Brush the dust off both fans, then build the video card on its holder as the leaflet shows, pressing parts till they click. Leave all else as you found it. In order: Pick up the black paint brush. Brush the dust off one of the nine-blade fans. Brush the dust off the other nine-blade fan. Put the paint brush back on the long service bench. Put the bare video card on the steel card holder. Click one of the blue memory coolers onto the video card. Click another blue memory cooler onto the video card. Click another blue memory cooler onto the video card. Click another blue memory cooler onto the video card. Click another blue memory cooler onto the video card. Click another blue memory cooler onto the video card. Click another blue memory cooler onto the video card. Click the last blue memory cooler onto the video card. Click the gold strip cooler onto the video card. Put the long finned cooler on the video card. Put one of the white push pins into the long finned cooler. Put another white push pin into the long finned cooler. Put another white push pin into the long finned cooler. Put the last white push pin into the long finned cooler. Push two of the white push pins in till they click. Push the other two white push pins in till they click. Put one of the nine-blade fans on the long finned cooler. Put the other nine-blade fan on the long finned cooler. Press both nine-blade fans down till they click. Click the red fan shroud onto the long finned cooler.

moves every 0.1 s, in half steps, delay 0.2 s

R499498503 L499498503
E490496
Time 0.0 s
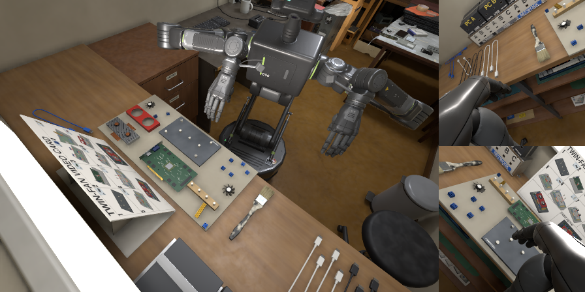C554 R516648401500600500457500410096t515488623i521606624m504606625r487607622l472604602e460613465 L610642366500600500543500590096t515512623i521394624m504394625r487393622l472396602e691629391

E467488
E443480
E432476
E444481
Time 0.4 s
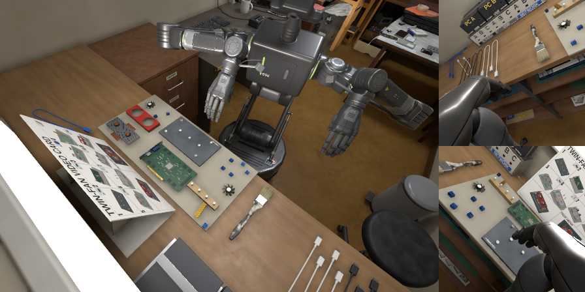C554 R516648401500600501457500410096t515488623i521606624m504606625r487607622l472604602e460613465 L609642366500600500543500590096t515512623i521394624m504394625r487393622l472396602e691629391

hold
hold
hold
hold
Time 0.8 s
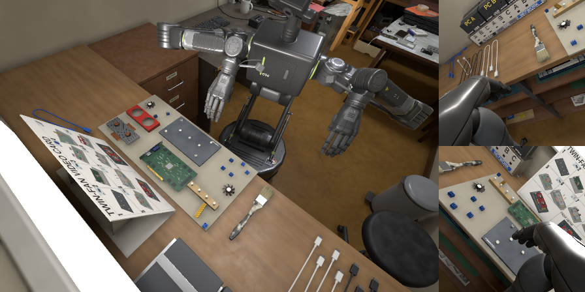C554 R516648401500600500457500410096t515488623i521606624m504606625r487607622l472604602e460613465 L609642366500600500543500590096t515512623i521394624m504394625r487393622l472396602e691629391

hold
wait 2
B502503499
B506509495
B512518489
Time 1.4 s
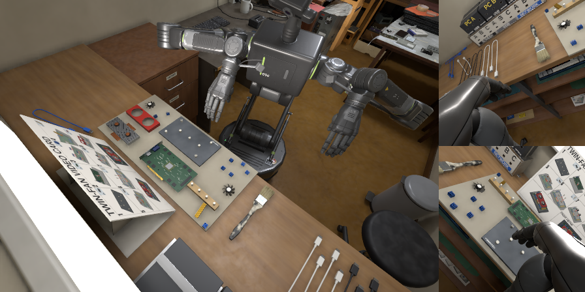C554 R516648401500600500457500410096t515488623i521606624m504606625r487607622l472604602e460613465 L609642366500600500543500590096t515512623i521394624m504394625r487393622l472396602e691629391

B518528484
B523536480
B527542477
B531547474
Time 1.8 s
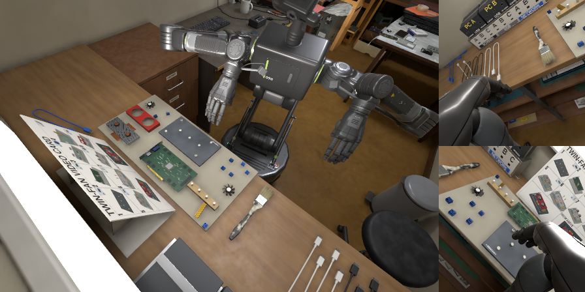C554 R518648395500600500453500412096t515488623i521606624m504606625r487607622l472604602e464613461 L610642356500600500546500589096t515512623i521394624m504394625r487393622l472396602e693629381

B534551471
B535553470
B536555469
B536554469
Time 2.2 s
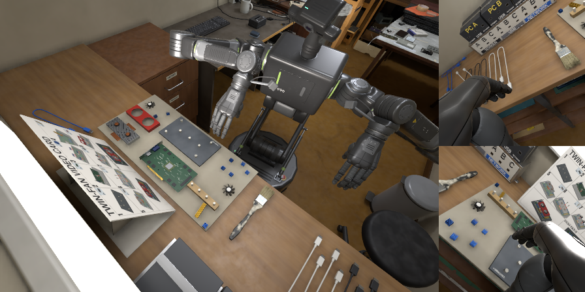C554 R523648379500600500446500416096t515488623i521606624m504606625r487607622l472604602e474613451 L612642333500600500553500584096t515512623i521394624m504394625r487393622l472396602e696629352

B534552471
R499498504 L499496504 B531549473
B528543476
B524536480
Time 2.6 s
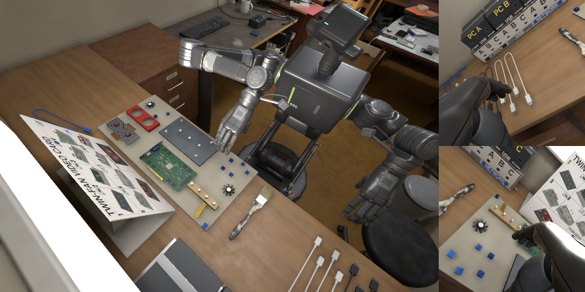C554 R528648361500600501439501421096t515488623i521606624m504606625r487607622l472604602e485613437 L612642306500600500561500579096t515512623i521394624m504394625r487393622l472396602e697629319

B519529484
B513520488
B507511493
hold
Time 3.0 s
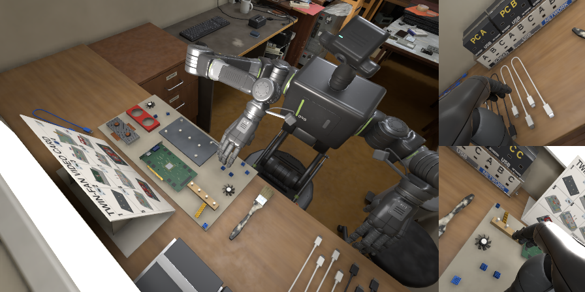C554 R529648350500600501434501424096t515488623i521606624m504606625r487607622l472604602e492613427 L610642291500600500565500576096t515512623i521394624m504394625r487393622l472396602e695629295

hold
hold
hold
hold
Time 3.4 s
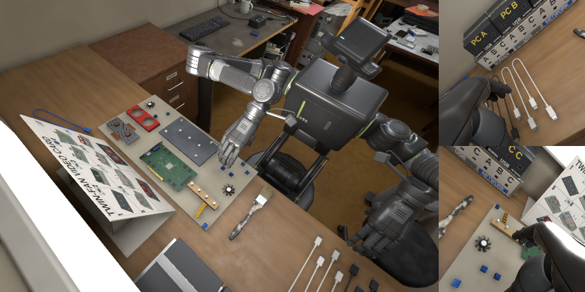C554 R529648350500600500434500425096t515488623i521606624m504606625r487607622l472604602e493613426 L609642290500600500566500575096t515512623i521394624m504394625r487393622l472396602e695629291

hold
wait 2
R501498503
R503500502499500497500
R509500501501500496500
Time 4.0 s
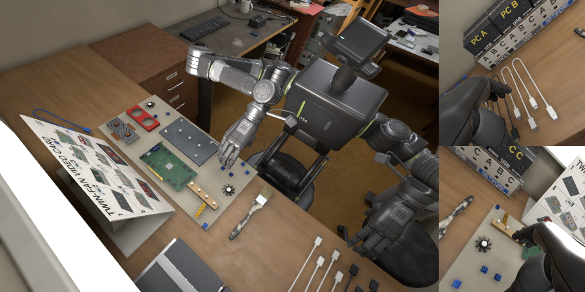C554 R529648349500600500434500425096t515488623i521606624m504606625r487607622l472604602e493613425 L610642289500600500566500575096t515512623i521394624m504394625r487393622l472396602e695629291

R516502501501498491500e501496498
R523502501500498486500e502494501
R530504502502498480500e502494501
R538504502503498475500e503492499
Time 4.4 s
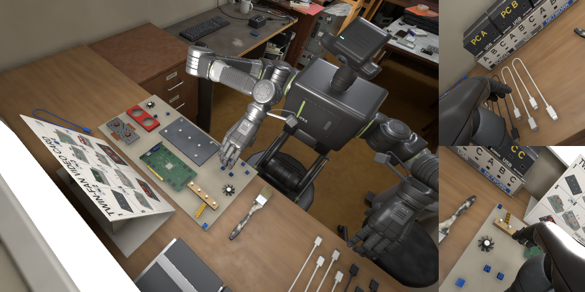C554 R531648349503600501434503425096t515488623i521606624m504606625r487607622l472604602e493613425 L609642289500600500566500575096t515512623i521394624m504394625r487393622l472396602e695629291

R545502502503500471500e502494497
R554500503504500466500e501494498
R561496503504500462500e501494498
R567490505506502456500e502490501
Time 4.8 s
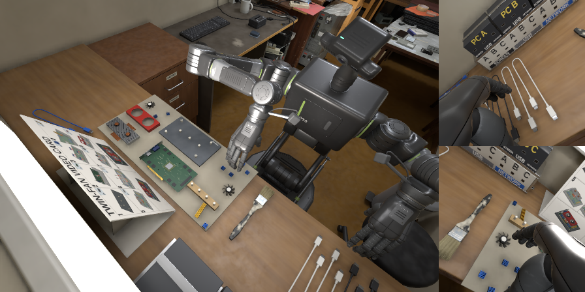C554 R539649349520598503436515425096t515488623i521606624m504606625r487607622l472604602e493611425 L610642289500600500566500575096t515512623i521394624m504394625r487393622l472396602e695629291

R571484506507506451500e502490501
R577476505507508447500e502490501
R580468504510510444500e502488501
R581454502511514437500e504484501
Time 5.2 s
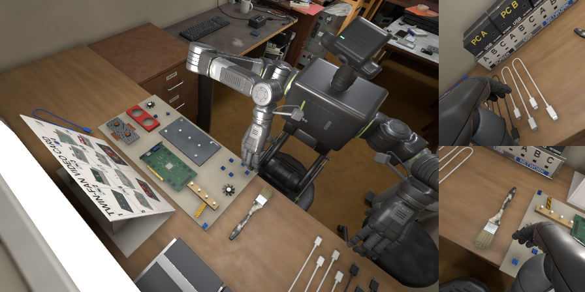C554 R553648349548588506442536427096t515488623i521606624m504606625r487607622l472604602e494609425 L610642289500600500566500575096t515512623i521394624m504394625r487393622l472396602e695629291

R580444500514516434500e503484502
R577430495516520431500e504484501 Le502494501
R572418491518524428500e503486499
R562408484521528424500e504486501 Le497506498
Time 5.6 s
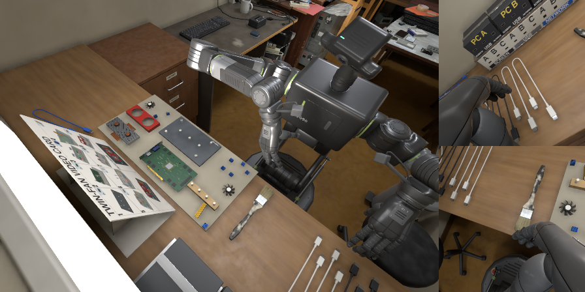C554 R569640350576565506455560434096t515488623i521606624m504606625r487607622l472604602e495606425 L610642289500600500566500575096t515512623i521394624m504394625r487393622l472396602e695629291

R551396475522532423500e506484502
R537392467527536422500e505484503
R522384457530538418500e507482500
R502384451532540418500e506484502
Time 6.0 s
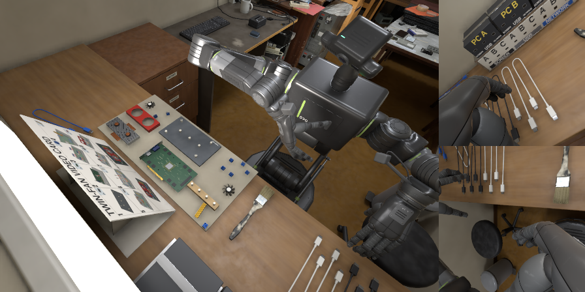C554 R585619345599513494485586452096t515488623i521606624m504606625r487607622l472604602e496603425 L610642289500600500566500575096t515512623i521394624m504394625r487393622l472396602e695629291

R484386443536542416500e507484500 L501498503
R465396435539544415500e506484502
R447404429542546415500e508480503
R431420428543548416500e508482503
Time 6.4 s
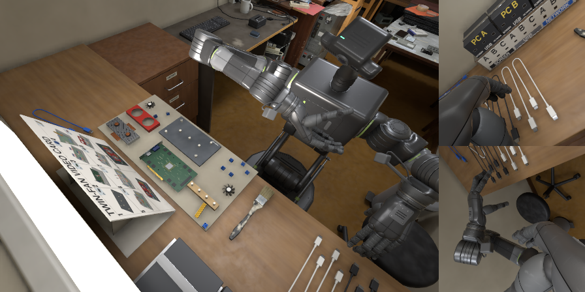C554 R587597336590469469521593469096t515488623i521606624m504606625r487607622l472604602e497599425 L610642289500600500566500575096t515512623i521394624m504394625r487393622l472396602e695629291

R418438432545548417500e507484505
R407458434547548418500e508484503
R400474441548548419500
R399494450550548420500
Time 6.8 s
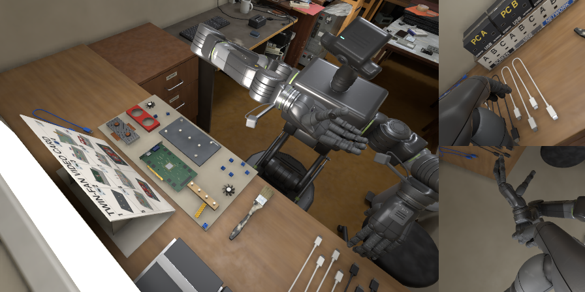C554 R572577317539443428568571481096t515488623i521606624m504606625r487607622l472604602e499594425 L610642289500600500566500575096t515512623i521394624m504394625r487393622l472396602e695629291

R402512462550546420500e508484503
R407528473550546420500
R418542485551544423500
R430550496551542426500e511482502
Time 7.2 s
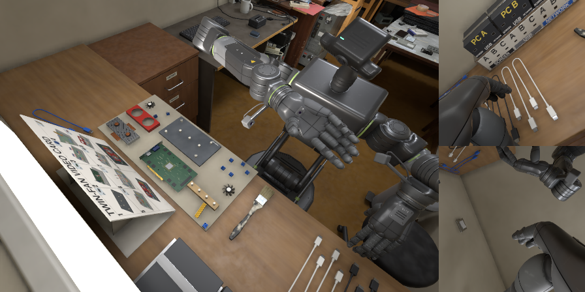C554 R552576306490461408589538474096t515488623i521606624m504606625r487607622l472604602e501590426 L610642289500600500566500575096t515512623i521394624m504394625r487393622l472396602e695629291

R444558507550540428500e511482502
R459560518547538428500e511484502
R472558527545536431500e511482502
R485556533545534434500e509486501
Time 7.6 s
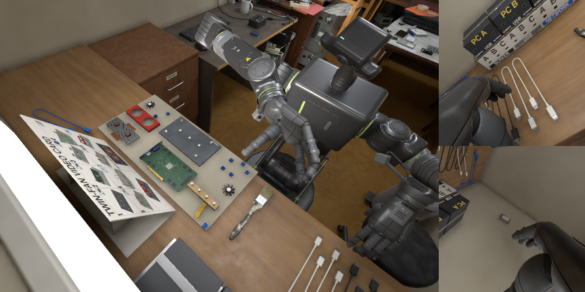C554 R533589303452517414587498451096t515488623i521606624m504606625r487607622l472604602e503587427 L610642289500600500566500575096t515512623i521394624m504394625r487393622l472396602e695629291

R496552538544532436500e511484498
R506548541544532440500e510486500
R514538543540530445500e512484501
R520532545537526450500e509486504
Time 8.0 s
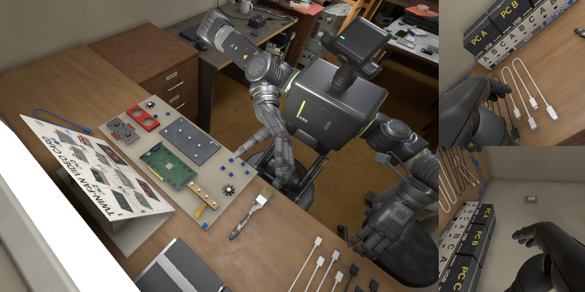C554 R529603310453564439567481428096t515488623i521606624m504606625r487607622l472604602e505584427 L610642289500600500566500575096t515512623i521394624m504394625r487393622l472396602e695629291

R523526545535524453500e509488501
R525522544534522458500e507490500
R526516540531520463500e507492497
R526510537527518468500e507490500
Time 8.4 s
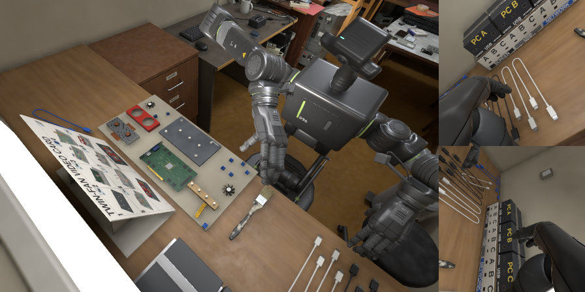C554 R534611319472590468544482412096t515488623i521606624m504606625r487607622l472604602e507581428 L610642289500600500566500575096t515512623i521394624m504394625r487393622l472396602e695629291

R525506534525516471500e506492499
R523502530521512476500e506494499
R519502525518510481500e504496498
R515500520515508486500e504496498
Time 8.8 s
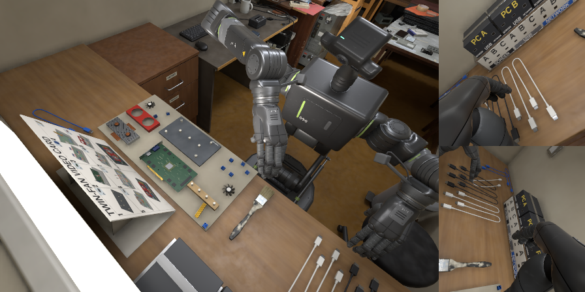C554 R540614328492599489529492405096t515488623i521606624m504606625r487607622l472604602e508579428 L610642289500600500566500575096t515512623i521394624m504394625r487393622l472396602e695629291

R510498517511506488500e503496499
R506498512507504493500
R504498508503502495500
hold
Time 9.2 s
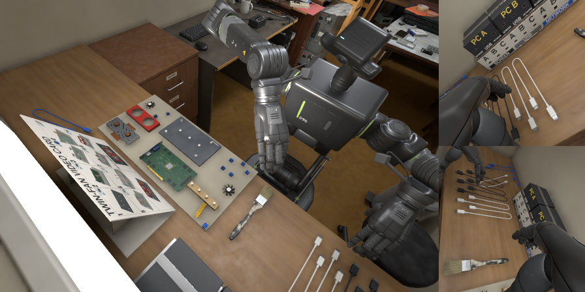C554 R543615331502600499523499403096t515488623i521606624m504606625r487607622l472604602e509578428 L610642289500600500566500575096t515512623i521394624m504394625r487393622l472396602e695629291

hold
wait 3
R498496506
hold
hold
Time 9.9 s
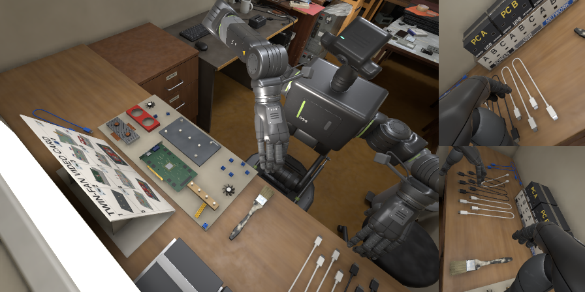C554 R544615333505600502522500402096t515488623i521606624m504606625r487607622l472604602e509578428 L610642289500600500566500575096t515512623i521394624m504394625r487393622l472396602e695629291

hold
R502490501500498500500t500502501i500498501m500497500r500497500l500498501
R504486498500492500500t500508501i500492501m500492500r500492500l500494503
R511514491500480500500t500511501i500489501m500488500r500488500l500492504
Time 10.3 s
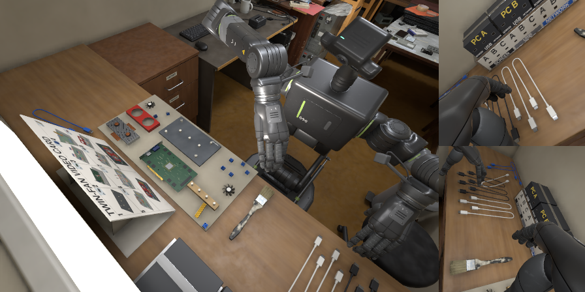C554 R544614333505600502522500402096t515488623i521606624m504606625r487607622l472604602e509578428 L610642289500600500566500575096t515512623i521394624m504394625r487393622l472396602e695629291

R516552484500470500500t500512500i500487500m500488500r500488500
R519586479501462498500t500512500i500489500m500488500r500488500l500496502e473548457
R520600478499458497500t500513500i500488500m500488500r500488500l501493503e475556449
R523608477499456497500t500514500i500488500m500488500r500488500l501488503e475564449
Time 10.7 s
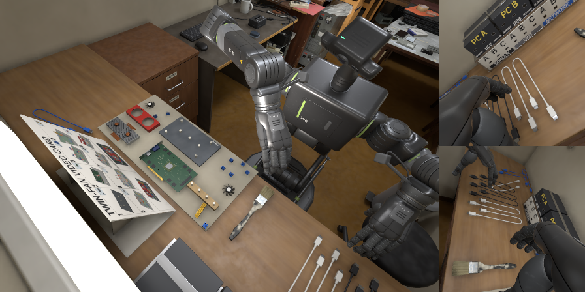C554 R546620330505600503537501407077t515501624i521592625m504593625r488593622l472596606e507581424 L610642289500600500566500575096t515512623i521394624m504394625r487393622l472396602e695629291

R522608479499458497500t500505500i500498500m500499500r500495500e480568440
R521606480501462498500t501519498i500491499m500496499r500495500l500490500e483572444
R519606484501466498500t500501500i500497500m500496500r500497500l500498500e487566448
R514610487501474498500t500510499i500493499l500497500e490568459
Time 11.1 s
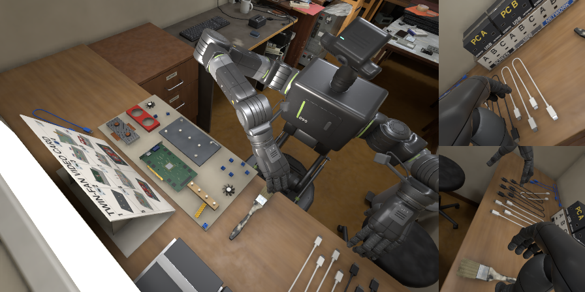C554 R551642325506600505562501422055t515513624i521582625m504583625r488582622l473584609e503594414 L609642289500600500566500575096t515512623i521394624m504394625r487393622l472396602e695629291

R508608491500482500500t502523494i500485498m500490499e492564465
R505588496498490499500t500497500i500501500m500499500l500498500e494550477
R502562501e496532488
R501532503
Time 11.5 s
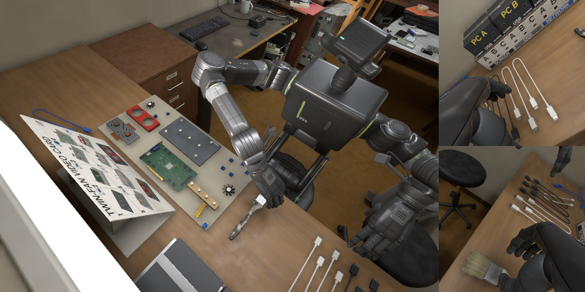C554 R553664322505600507575501434025t516532622i521569624m504575625r488579622l473581609e500607405 L609642289500600500566500575096t515512623i521394624m504394625r487393622l472396602e695629291

Rt499492501
hold
hold
R499514502
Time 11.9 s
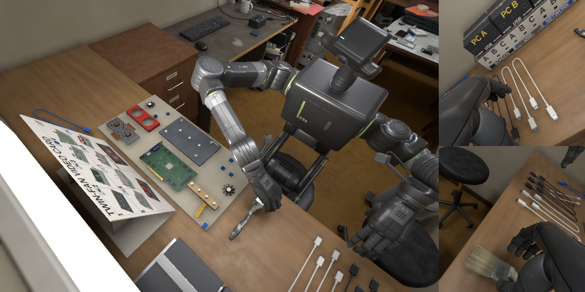C554 R554670322506600507575500434046t515517624i521577625m504578625r488579622l473580609e500611403 L610642289500600500566500575096t515512623i521394624m504394625r487393622l472396602e695629291

R499530504
R499542504
R499538504t500503500i500498500m500497500r500497500l500498500
R501524503t500505500i500496500m500495500r500495500l500496500
R501510503t500505500i500496500r500495500
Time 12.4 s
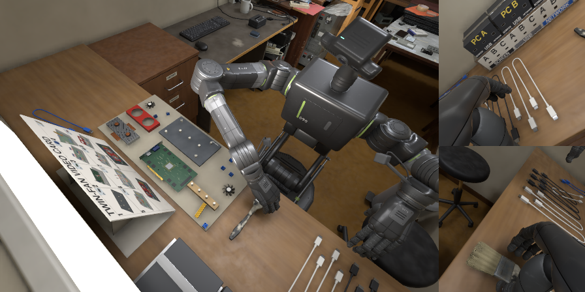C554 R554675323506600506575500434047t515516624i521578625m504578625r488579622l473580609e499614403 L610642289500600500566500575096t515512623i521394624m504394625r487393622l472396602e695629291

Rt500504500i500496500m500496500r500495500l500496500
R498504503t500504500i500496500m500496500r500495500l500496500
Ri500496500m500496500r500495500l500496500
R498502503t500499500i500501500m500496500r500495500l500496500
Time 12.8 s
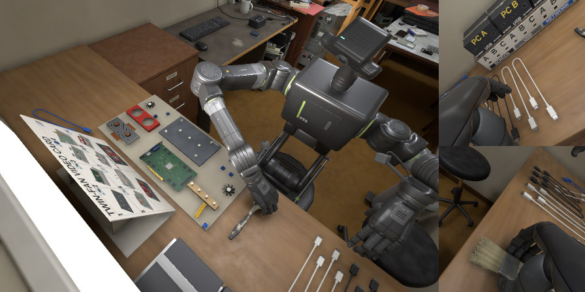C554 R554678322506600506575500434039t515520624i521574625m504574625r488573622l473576609e499616403 L610642289500600500566500575096t515512623i521394624m504394625r487393622l472396602e695629291

Rm500496501r500495500l500496500
Rr500500499l500495500
Rm500496500r500501500l500495500
Rm500495500l500495500
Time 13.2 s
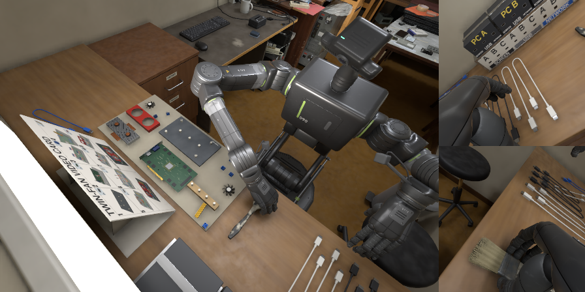C554 R554678322506600506575499434038t515520624i521573625m504572625r487568622l473571609e499616403 L610642289500600500566500575096t515512623i521394624m504394625r487393622l472396602e695629291

Rm500498500l500495500
Rt501517497i500493499m500497499r500498499l500502500
R498496506502500501500t503532491i500485497m500493498r500495499l500504500
R499486504t504542483i499479494m500488496r500494498
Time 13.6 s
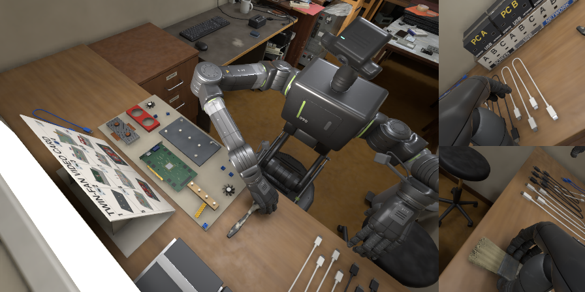C554 R554678322506600506575499434038t515519624i521574625m504570625r487569622l472566609e499616403 L610642289500600500566500575096t515512623i521394624m504394625r487393622l472396602e695629291

R501468503t503539484i499479494m500487496e504478501
R501452503t503539484i499477493m501484495r501494498l500499500e506470502
R501444503t502535486i500478494m501485495r501495499
R501446503t500528491i500482496m501488497r501496499
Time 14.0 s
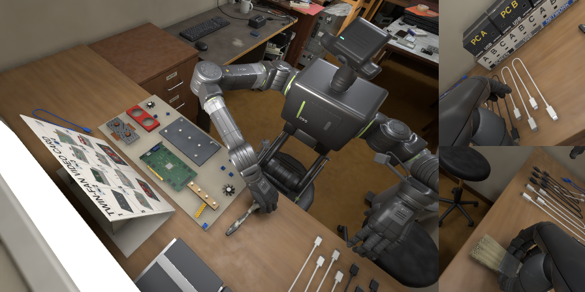C554 R553676322506600506575500434032t517525624i520572625m504571625r487568621l472569609e499614403 L609642289500600500566500575096t515512623i521394624m504394625r487393622l472396602e695629291

R499464502t500528491i500483496
hold
hold
R501498503
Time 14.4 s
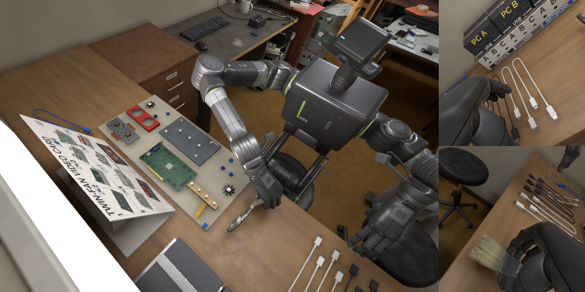C554 R554666323505600506575500434033t517524624i521572625m504570626r487568621l472568609e500610404 L610642289500600500566500575096t515512623i521394624m504394625r487393622l472396602e695629291

hold
R498486503499500502500
R491466503497500505500
R468452504484500516500
R437452507468500532500e493456553
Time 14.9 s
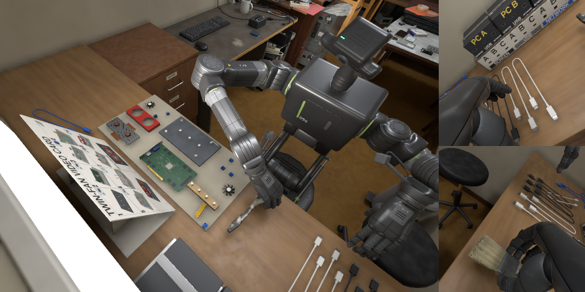C554 R554666323505600507575500434033t517523624i521572625m504570626r487567621l472568609e500609404 L610642289500600500566500575096t515512623i521394624m504394625r487393622l472396602e695629291

R409464508455500547500t499529490i499484496m500489496e489454575
R395476508451500554500e489466580
R392486508450500555500t500533488i499482495m500488495e490478578
R393496507450500555500t501536486i500480494m500487495
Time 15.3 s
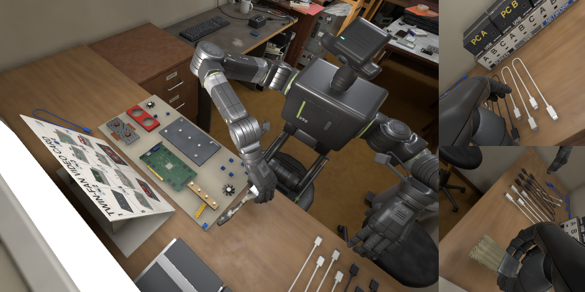C554 R541657322485598488575503434033t516523624i521572625m504570626r487567621l472568609e499602414 L610642289500600500566500575096t515512623i521394624m504394625r487393622l472396602e695629291

R411506506458498547500t501540483i500478493m501485495r501495499
R441520505471498531500
R469520503486500517500
R492512502t500533488i499482495m500487495r500496499
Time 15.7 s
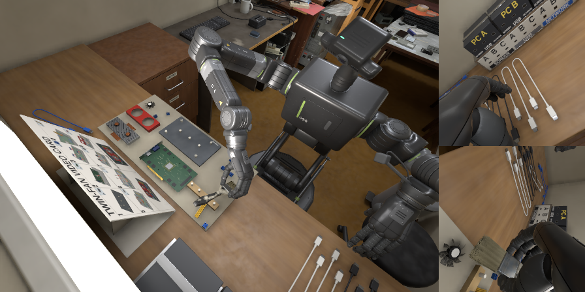C554 R519656322453578458573507432032t516523624i521571625m504570625r487567621l472568609e496600429 L610642289500600500566500575096t515512623i521394624m504394625r487393622l472396602e695629291

R499502502498500503500t500528491i499485496m500488496
hold
hold
R506502499502490501500
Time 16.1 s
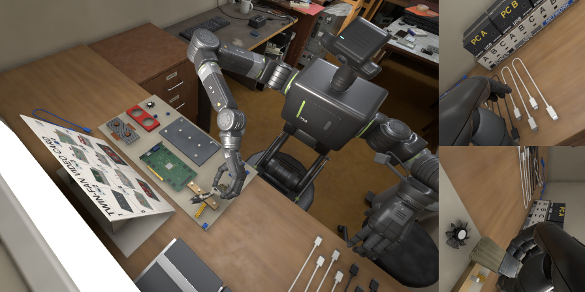C554 R515659322448571453573509432032t515523624i521571625m504570626r487568622l472568609e495603431 L609642289500600500566500575096t515512623i521394624m504394625r487393622l472396602e695629291

R511508495502480504500
R517512492504470508500
R518516491503468509500
R517522492503474507500e499508484
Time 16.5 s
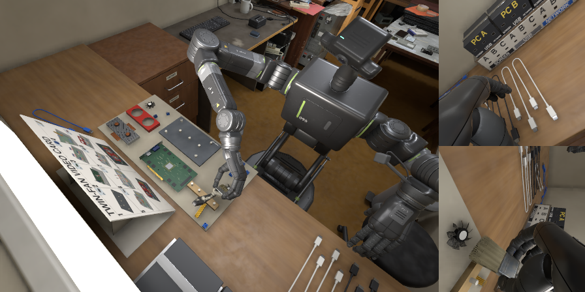C554 R516659321450571450577510437033t515523624i521571625m504570626r487568622l472568609e495603430 L609642289500600500566500575096t515512623i521394624m504394625r487393622l472396602e695629291

R508530496501484503500t501531490i499484496e499512484
R490532493t500529490i499485496
R479530488500498500500
R496520481
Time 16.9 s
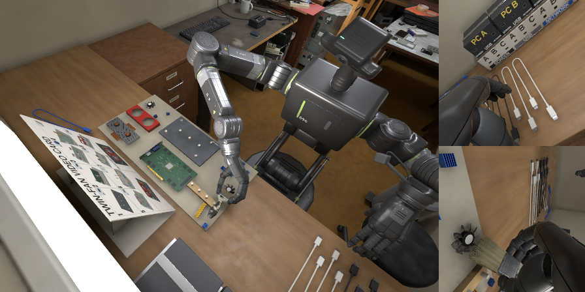C554 R520664319456569443586515452033t515523624i521571625m504570626r487568622l472568609e495604427 L610642289500600500566500575096t515512623i521394624m504394625r487393622l472396602e695629291

R521510480
R503500499
R475496519e495502525
R489498509t502531490i500484496
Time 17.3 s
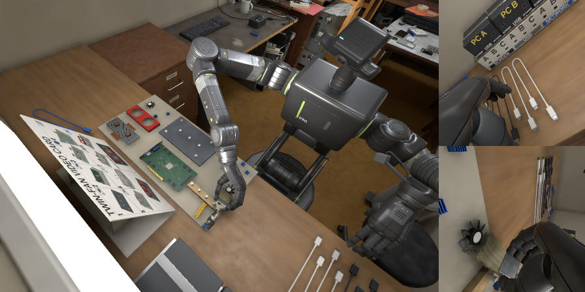C554 R518669316457570443587515452033t514523624i521571625m504570626r487568622l472568609e495606423 L609642289500600500566500575096t515512623i521394624m504394625r487393622l472396602e695629291

R522500489t502529491i500485497
R511498495t502531490i500484496
R480496515t502529491i499485497
R492496509t502531490i499484496e499498509
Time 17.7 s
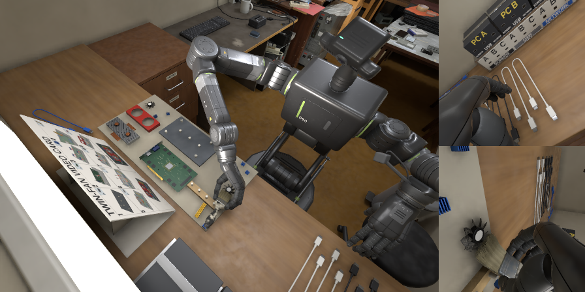C554 R517669317457570443587515452033t514523624i521571625m504570626r487568622l472568609e495606423 L609642289500600500566500575096t515512623i521394624m504394625r487393622l472396602e695629291

R521500490t501529491i499485496e510486475
R509498497t501531489i500484495
R478496514t501529491i500485496r501496499
R490498508t502531490i500484496
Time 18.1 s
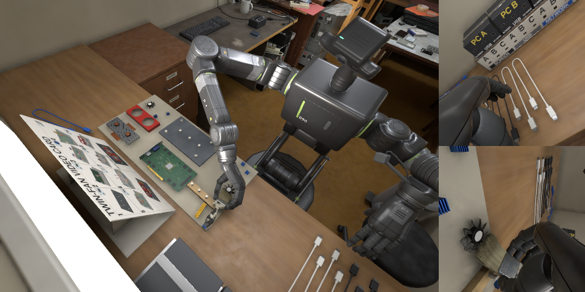C554 R519669316457570443587515452033t515523624i521571625m504570626r487568622l472568609e495605423 L609642289500600500566500575096t515512623i521394624m504394625r487393622l472396602e695629291

R522502489t501529491i499485497e507490476
R509500497t502531490i499484496e506490492
R480494515t502529491i499485496
R492496509t502531489i500484495
